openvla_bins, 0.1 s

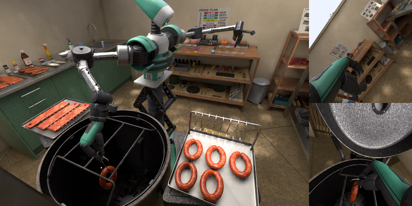R -199 203 577, 32 89 31, -67 45 -59, 0, tips 12 44 125, 17 52 126, 6 45 63, -10 43 56, -22 42 51. L 707 -504 1331, 6 60 80, -58 67 -46, 31, tips 15 -24 125, 23 -70 126, 6 -70 125, -10 -40 66, -21 -39 60. Base. Camera 1566, -6 -83 -56

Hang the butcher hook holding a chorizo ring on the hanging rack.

128 128 128 128 128 128 0 128 128 128 128 128 128 128 128 128 128 128 128 128 128 128 128 128 128 128 128 128 82 128 128 128 128 128 128 128 128 128 128 128 128 128 128 128 128 128 128
